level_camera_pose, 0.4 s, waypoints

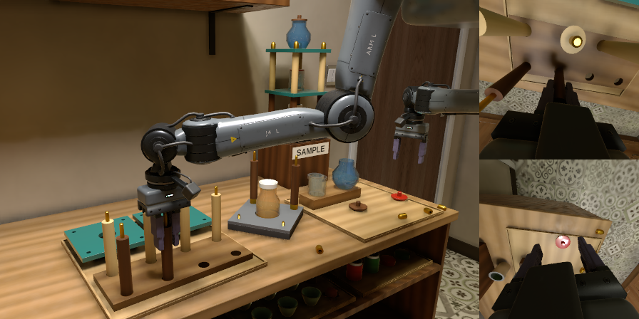R 584 348 1286, 0 100 0, 78 0 -63, 72. L -150 380 729, 0 100 0, 81 0 59, 23. Base. Camera 1292, 0 27 96, 100 -1 0
R646587571500600500578500437072 L463595432500600500581500559023 B500500500

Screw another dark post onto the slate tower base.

R646587571500600500577500437072 L463590432500600500581500559000
